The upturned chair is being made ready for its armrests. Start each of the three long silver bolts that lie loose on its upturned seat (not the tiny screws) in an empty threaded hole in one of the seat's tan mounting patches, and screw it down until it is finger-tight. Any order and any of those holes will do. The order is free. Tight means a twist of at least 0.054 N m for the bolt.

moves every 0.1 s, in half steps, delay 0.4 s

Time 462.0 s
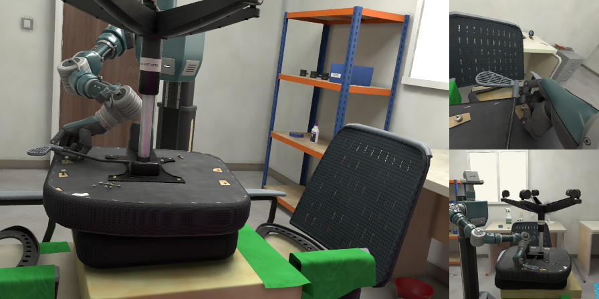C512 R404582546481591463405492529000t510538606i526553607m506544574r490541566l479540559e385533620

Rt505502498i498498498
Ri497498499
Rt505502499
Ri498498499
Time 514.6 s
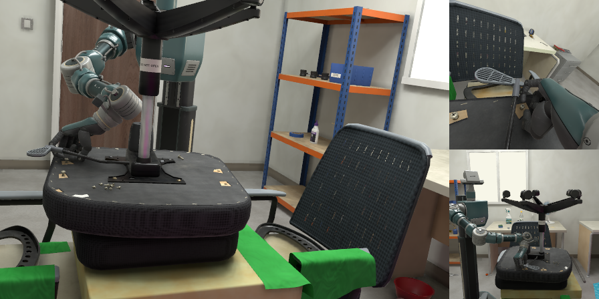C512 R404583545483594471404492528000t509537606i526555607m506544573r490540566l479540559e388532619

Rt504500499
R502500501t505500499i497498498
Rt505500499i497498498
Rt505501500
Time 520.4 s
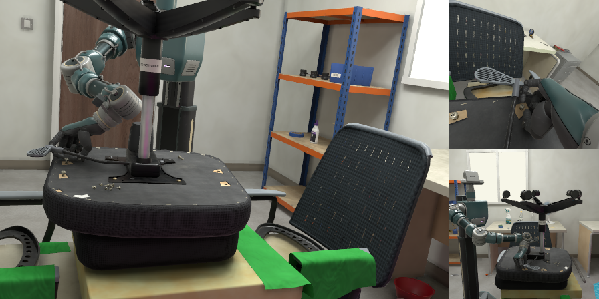C512 R404583545483594471404492528000t509536606i527555607m506544573r490540566l479540559e388532619

hold
hold
hold
hold
Rt502501499
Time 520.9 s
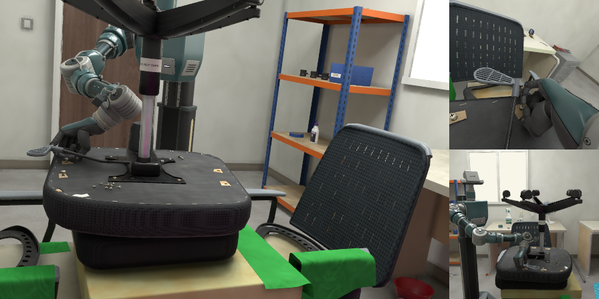C512 R404583546483594471404492528000t512539605i525553607m506544573r490540566l479540559e388532619

R502500501502500501500
Rt499498500i500501500
Rt497496501i502504501
Ri503504500
R502500501t497497500
Ri502501500
Rt498499500
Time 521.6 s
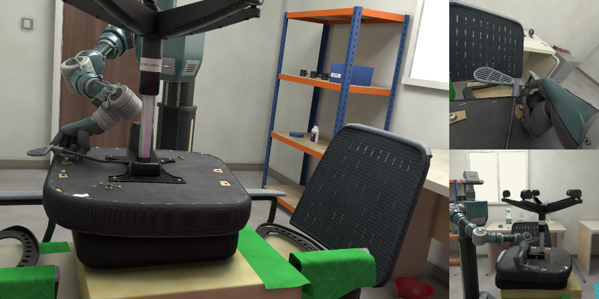C512 R404583546483594471404491528000t512538605i524554607m506544573r490540566l479540559e388532619

hold
Rt500501501i500498500
Rt502503500i498496499
Rt504505499i496494498
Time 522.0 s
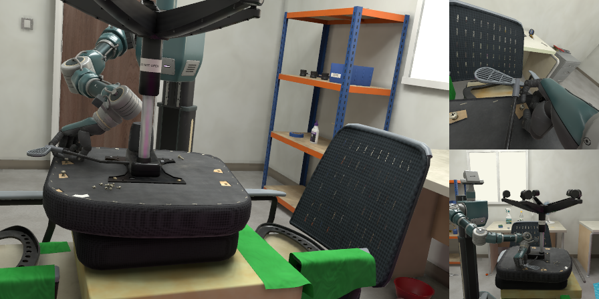C512 R404583545483594471404491528000t508535605i528557608m506544573r490540566l479540559e389532619

Rt505505499i496495498
Ri497496499
hold
hold
Rt502501500
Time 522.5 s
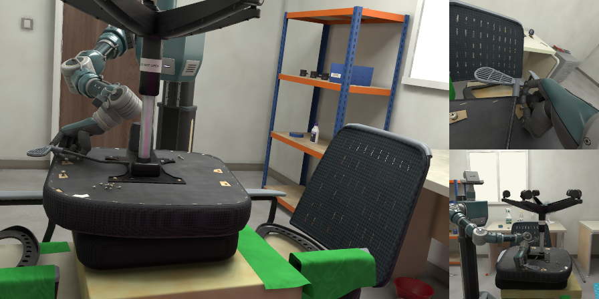C512 R404583545483594471405491528000t511539605i525553607m506544573r490540566l479540559e389532619

hold
Ri499498499
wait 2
Rt501502499i499497498
Rt499500500i500499499
Rt497497500i502502500
Rt496495500i503504500
Rt499496500i502504500
Rt503496501i498505501
Rt507497501i494504501
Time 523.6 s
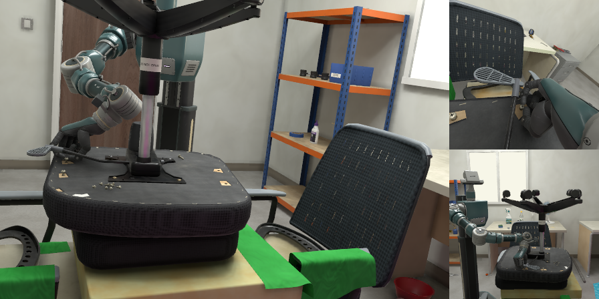C512 R404583545483594471404491528000t511539605i525554607m506544573r490540566l479540559e388532619

Rt508497500i493503500
Rt499500500i501500500
Rt499500500i500501500
Rt501499501i497502500m500500501l500499500
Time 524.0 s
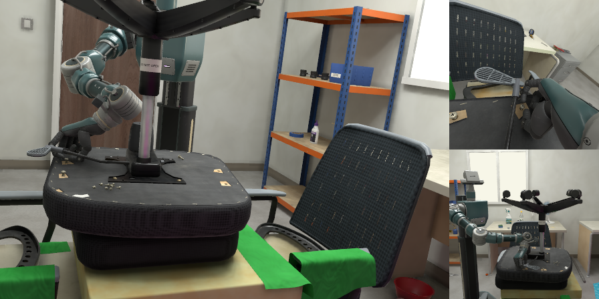C512 R404583545483594471404491528003t513534606i524559608m506544573r490540566l479540559e389532619

Rt503498501
Rt503498501
hold
Ri499500500
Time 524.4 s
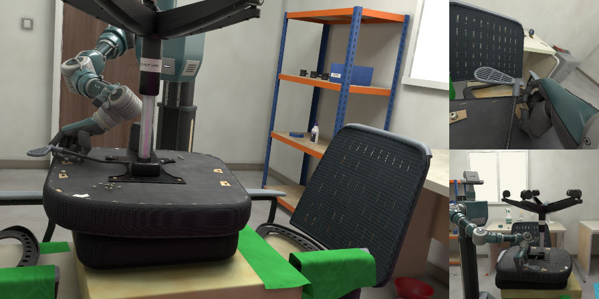C512 R404583545483594471404491528004t515533606i522561608m506543574r490540566l479540560e389532619

R502500501
R504498495
R505498493
R504498495
hold
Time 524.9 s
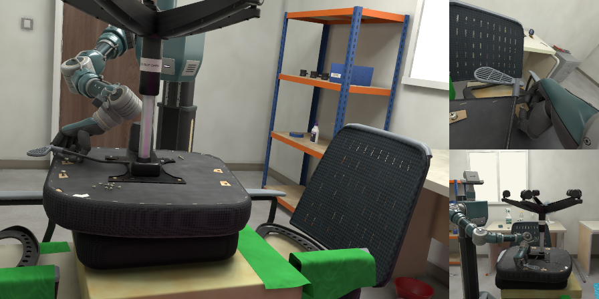C512 R404583545483594471405491528006t517532607i518562608m507543574r490540566l478539560e389532619

hold
hold
hold
hold
